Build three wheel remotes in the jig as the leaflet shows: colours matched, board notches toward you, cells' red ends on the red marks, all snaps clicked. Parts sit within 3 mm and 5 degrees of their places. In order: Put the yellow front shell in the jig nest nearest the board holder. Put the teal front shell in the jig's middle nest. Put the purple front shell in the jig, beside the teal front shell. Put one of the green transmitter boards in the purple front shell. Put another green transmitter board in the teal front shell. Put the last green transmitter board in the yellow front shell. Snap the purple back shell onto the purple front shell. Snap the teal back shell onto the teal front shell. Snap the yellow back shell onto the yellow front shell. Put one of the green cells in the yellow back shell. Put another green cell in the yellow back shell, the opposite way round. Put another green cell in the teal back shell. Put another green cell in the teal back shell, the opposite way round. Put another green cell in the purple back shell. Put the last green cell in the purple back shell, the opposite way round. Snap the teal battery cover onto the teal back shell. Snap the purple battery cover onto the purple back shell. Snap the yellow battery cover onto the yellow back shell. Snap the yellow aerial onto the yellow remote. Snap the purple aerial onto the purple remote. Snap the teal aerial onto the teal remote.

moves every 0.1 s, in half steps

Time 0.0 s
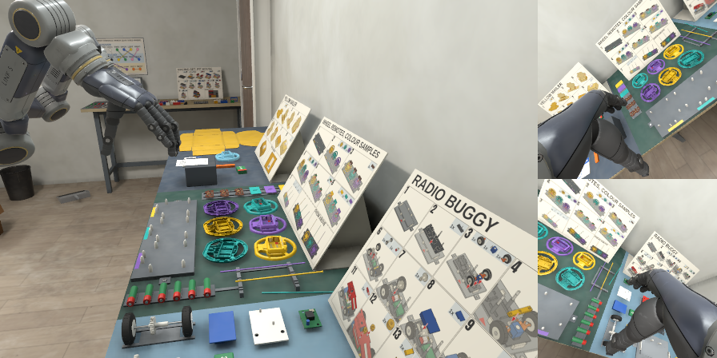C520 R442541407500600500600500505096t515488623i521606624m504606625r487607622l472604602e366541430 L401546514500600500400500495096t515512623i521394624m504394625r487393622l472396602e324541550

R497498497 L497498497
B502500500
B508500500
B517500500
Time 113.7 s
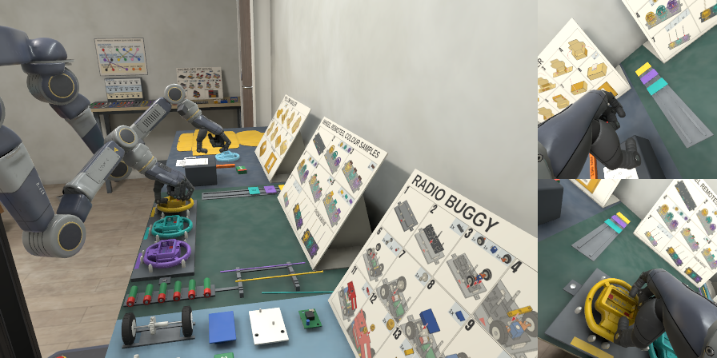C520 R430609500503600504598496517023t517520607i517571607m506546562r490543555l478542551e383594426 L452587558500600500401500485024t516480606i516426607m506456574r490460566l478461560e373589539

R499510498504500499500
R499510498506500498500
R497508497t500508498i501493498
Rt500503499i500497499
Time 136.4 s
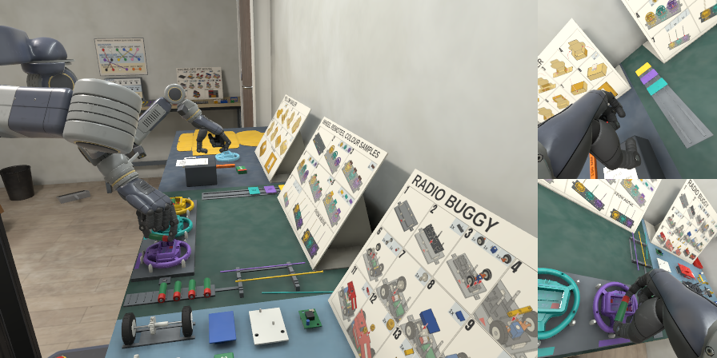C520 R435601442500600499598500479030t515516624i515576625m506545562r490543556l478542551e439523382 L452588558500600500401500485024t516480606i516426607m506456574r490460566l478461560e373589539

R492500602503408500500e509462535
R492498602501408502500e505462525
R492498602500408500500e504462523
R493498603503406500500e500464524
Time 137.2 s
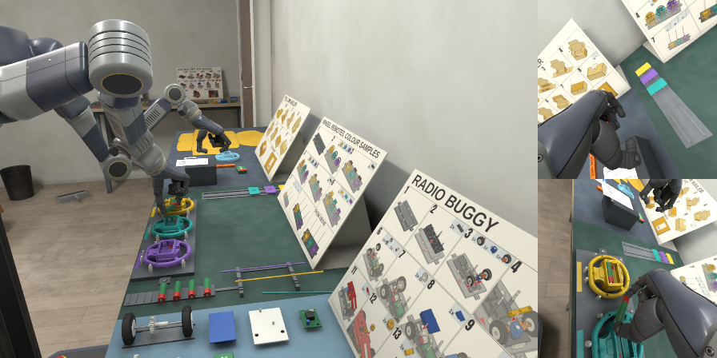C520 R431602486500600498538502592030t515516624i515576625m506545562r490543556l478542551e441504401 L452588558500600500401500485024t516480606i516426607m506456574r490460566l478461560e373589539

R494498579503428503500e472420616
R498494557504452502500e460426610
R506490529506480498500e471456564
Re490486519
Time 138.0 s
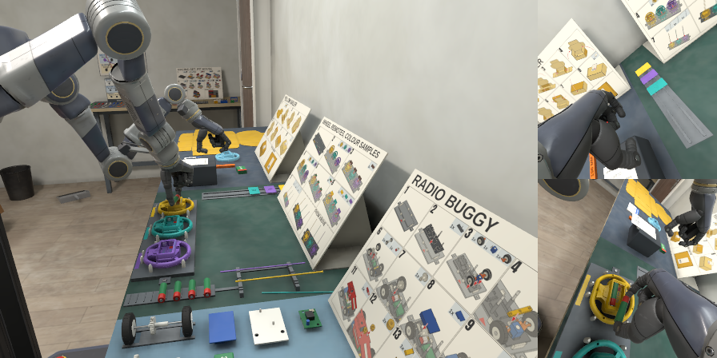C520 R431602496500600500510500600030t515516624i515576625m506545562r490543556l478542551e434490422 L452588558500600500401500485024t516480606i516426607m506456574r490460566l478461560e373589539

hold
hold
hold
Re500500503
Re505506493
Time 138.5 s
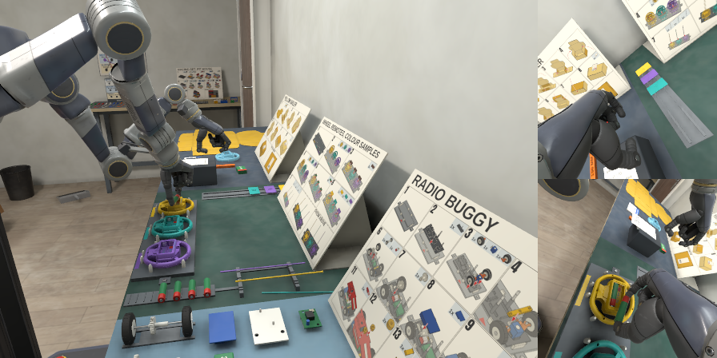C520 R431602496500600500510500600030t515516624i515576625m506545562r490543556l478542551e434490422 L452587558500600500401500485024t516480606i516426607m506456574r490460566l478461560e373589539

Re513520478
Re520532465
Re523546456
Re525556450
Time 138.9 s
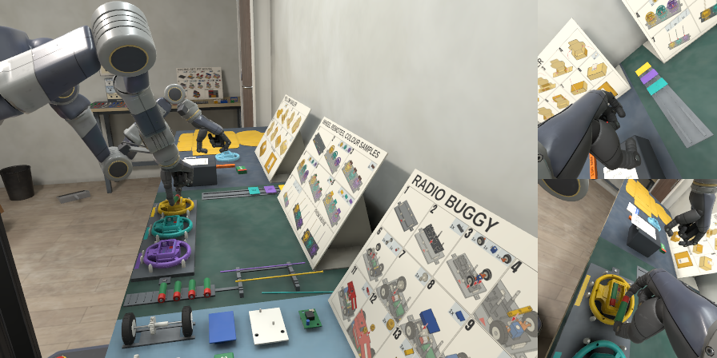C520 R431602496500600500510500599030t515516624i515576625m506545562r490543556l478542551e438497415 L452588558500600500401500485024t516480606i516426607m506456574r490460566l478461560e373589539

Re522566449
Re518572450
R496500498e514576451
Re509580453
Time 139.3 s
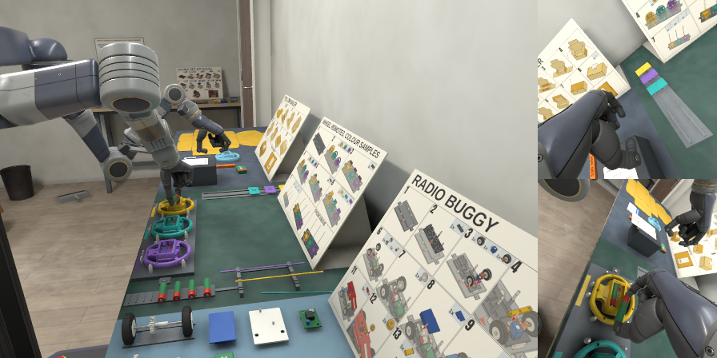C520 R431602496500600500510500600030t515516624i515576625m506545562r490543556l478542551e442512404 L452587558500600500401500485024t516480606i516426607m506456574r490460566l478461560e373589539

Re505586459
R498498501500498500500e498580470
R498498510500488500500e498548491
R496498520500480500500e502514514
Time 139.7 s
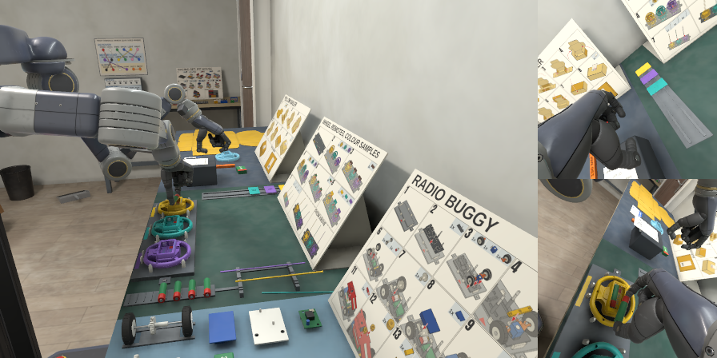C520 R431601498500600500504500600030t515516624i515576625m506545562r490543556l478542551e443527398 L452587558500600500401500485024t516480606i516426607m506456574r490460566l478461560e373588539

R495498525500478500500e502508524
R495498525500478500500e501514523
R495498522501476502500e500516521
R494500518501478502500
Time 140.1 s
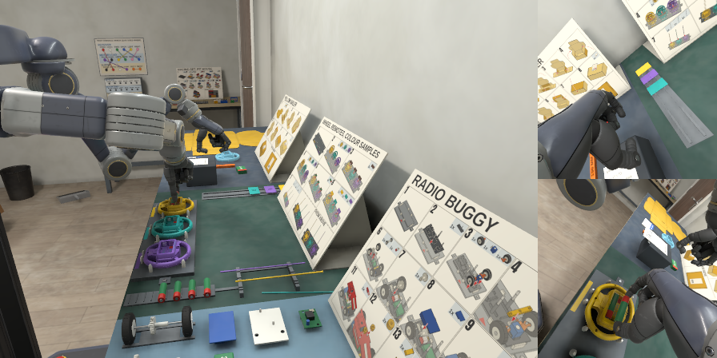C520 R430601503499600500487500599030t515516624i515576625m506545562r490543556l478542551e443529403 L452587558500600500401500485024t516480606i516426607m506456574r490460566l478461560e373588539

R496498511
R498498504502496499500
hold
hold
hold
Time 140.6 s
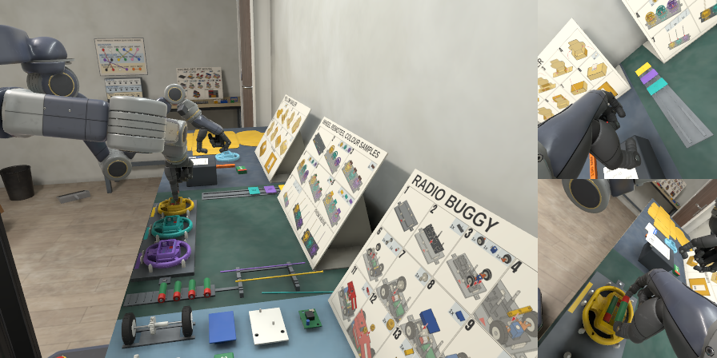C520 R430601504500600500483500599030t515516624i515576625m506545562r490543556l478542551e443530404 L452587558500600500401500485024t516480606i516426607m506456574r490460566l478461560e373588539

hold
R499498496
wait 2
R497500497
R500506497500502500500
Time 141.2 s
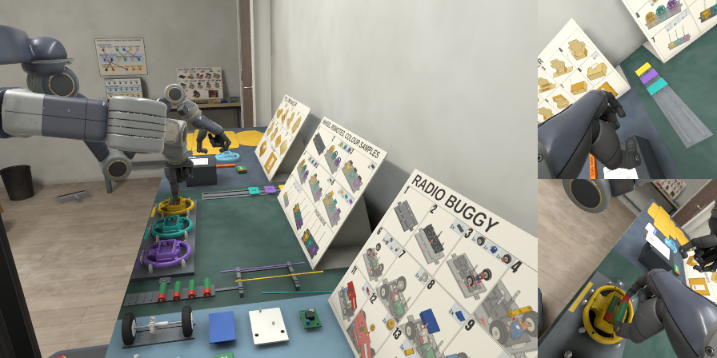C520 R430601504500600500483500599030t515516624i515576625m506545562r490543556l478542551e443530404 L452587558500600500401500485024t516480606i516426607m506456574r490460566l478461560e373588539

R502512496
R500514497500502500500
R499510498t500511498i501488498
R499506498t500504500i500496500
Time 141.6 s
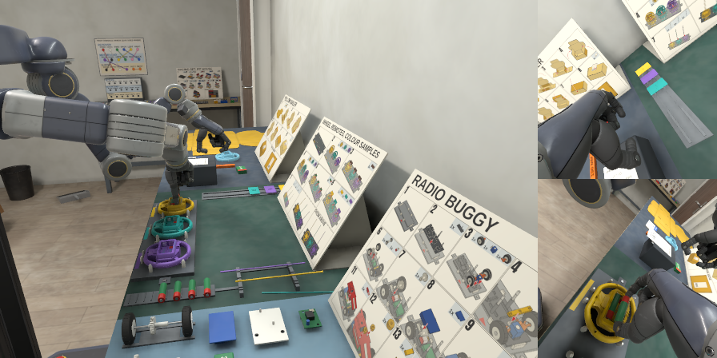C520 R431604504500600500485500599030t515516624i515577625m506545562r490543556l478542551e443532404 L452587558500600500401500485024t516480606i516426607m506456574r490460566l478461560e373588539

Rt500499500i500501500
Rt500498500i500502500
Rt500497500i500504500
Rt500496500i500504500
